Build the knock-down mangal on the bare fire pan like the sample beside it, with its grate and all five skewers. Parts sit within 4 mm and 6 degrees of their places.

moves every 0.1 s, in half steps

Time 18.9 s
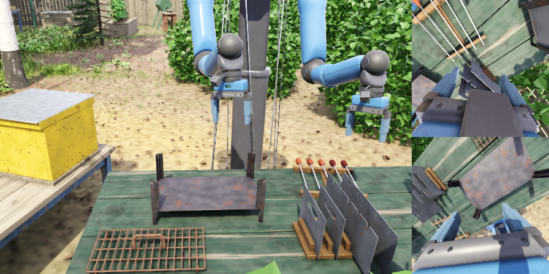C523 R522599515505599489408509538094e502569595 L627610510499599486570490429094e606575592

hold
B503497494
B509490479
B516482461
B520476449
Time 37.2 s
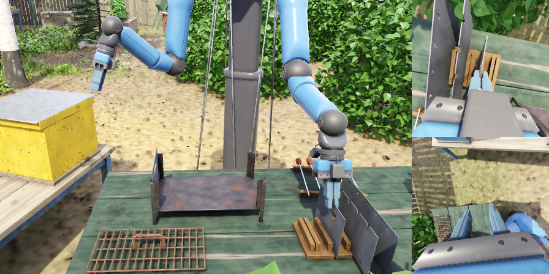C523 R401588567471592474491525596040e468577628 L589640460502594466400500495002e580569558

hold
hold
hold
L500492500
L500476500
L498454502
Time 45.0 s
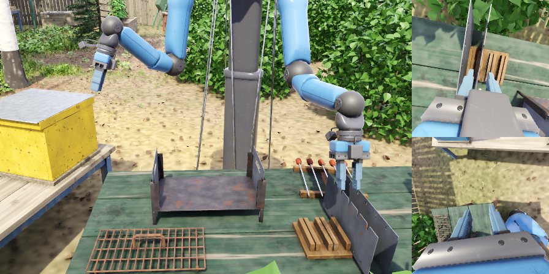C523 R401588567471592474491525596040e468577628 L601629465501594465400500495032e583572564

hold
hold
L500498498
hold
hold
hold
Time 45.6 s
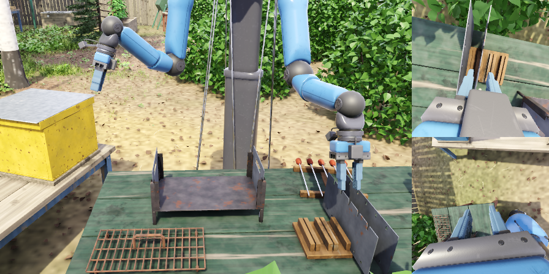C523 R401588567471592474491525596040e468577628 L601629465501594465400500495032e584572563

L500514494500502500500
L500528490
L501536486
L501540486502500500500
L501536486
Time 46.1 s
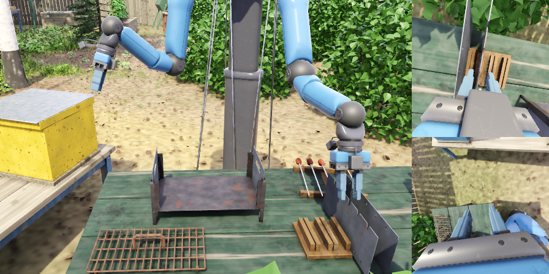C523 R401588567471592474491525596040e468577628 L601636462501594466400500496032e584570559

L500528490
L500514494
L500504500
hold
hold
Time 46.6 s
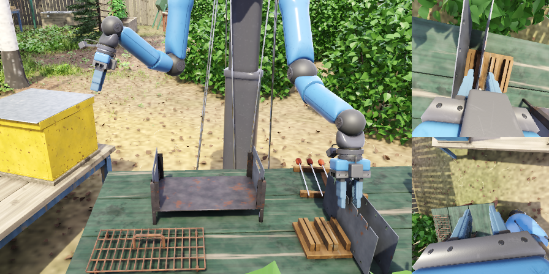C523 R401588567471592474491525596040e468577628 L601640461501594466400500496032e585569557

hold
hold
L500500500500500500468
hold
hold
hold
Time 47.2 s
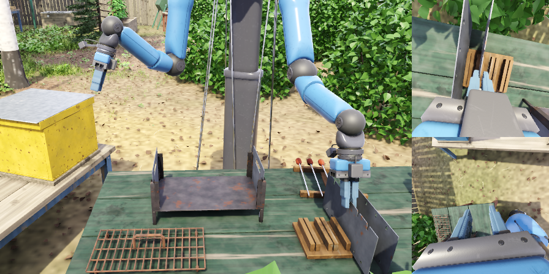C523 R401588567471592474491525596040e468577628 L601640461501594466400500496003e585569557

hold
hold
L500490500
L500476500
L500454500498502500500
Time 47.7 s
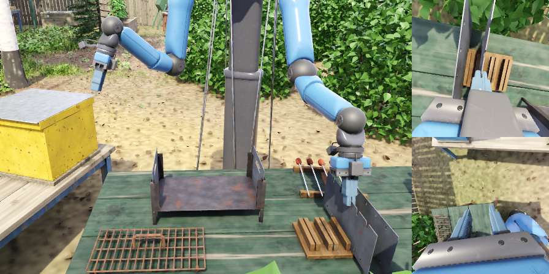C523 R401588566471592474491525596040e468577628 L601638461501594467400500496002e585569558

L496438506498504500500
L483426525498514502500
L462422552498530504500
L448428576500542506500
L440434585500548506500
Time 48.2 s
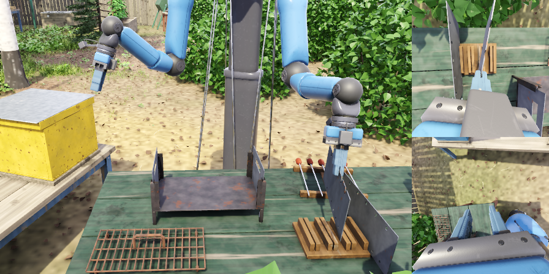C523 R401588567471592474491525596040e468577628 L592619473489594468402496521002e583573568

L436438589498548506500
L434440593498546506500
L434442591498540502500
L434440589496534500500
L430440585494526498500
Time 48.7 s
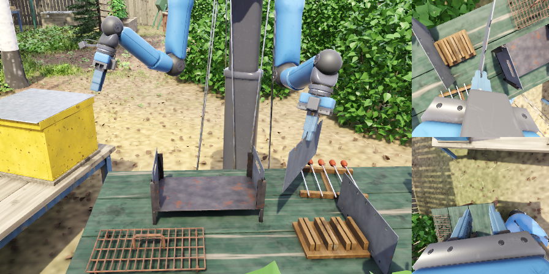C523 R401588567471592474491525596040e468577628 L575603497476593472417496556002e578577586

L426442579492516496500
L417450570492514494500
L405460564494516496500
L393474557498524498500
L388486551502534500500
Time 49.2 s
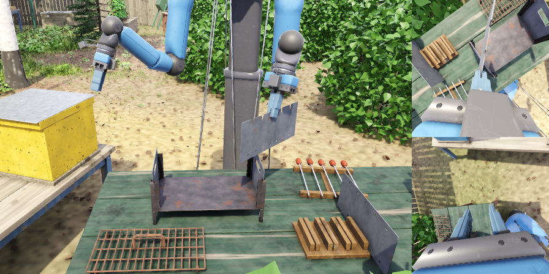C523 R401588567471592474491525596040e468577628 L549594515476593472428502570002e577578600

L384496545504540500500
L382502543506546500500
L380506541504550500500
L380510537502554500500
L382516533502554500500
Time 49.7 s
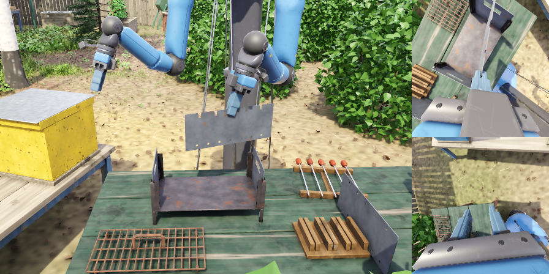C523 R401588567471592474491525596040e468577628 L518596526468594489467500594002e575578593

L387522529500554500500
L409526522498544500500
L443526513500528500500
L474518505500514500500
L490506502
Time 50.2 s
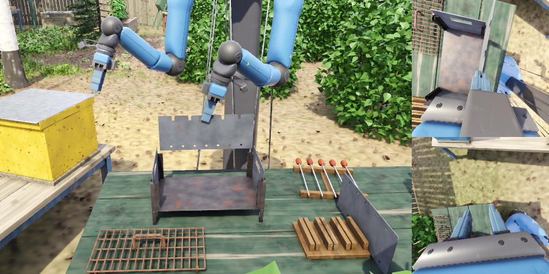C523 R401588567471592474491525596040e468577628 L500603529467594498495500600002e569577587

hold
hold
hold
hold
L500504502500500502500
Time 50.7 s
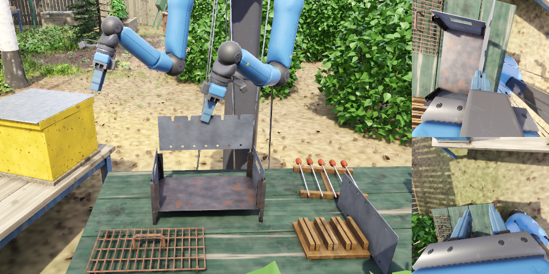C523 R401588567471592474491525596040e468577628 L500603530467594498495500600002e569577587

L500512504
L500514504
L500512502
L500512500
L500514500
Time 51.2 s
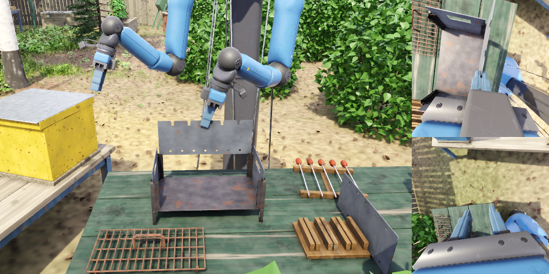C523 R401588567471592474491525596040e468577628 L500608530466594498495500600002e570577588

L500526500
L502540502
L502550502
L500554502
L500552500
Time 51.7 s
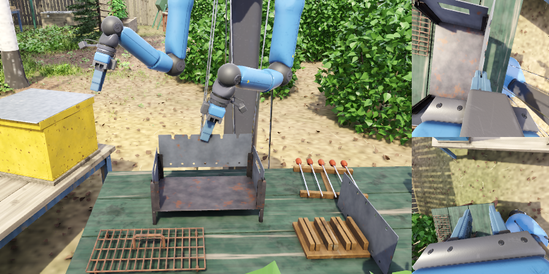C523 R401588567471592474491525596040e468577628 L500620530466594498495500600002e572578590

L500548500
L502536500
L502522502
L500512502
L500508502
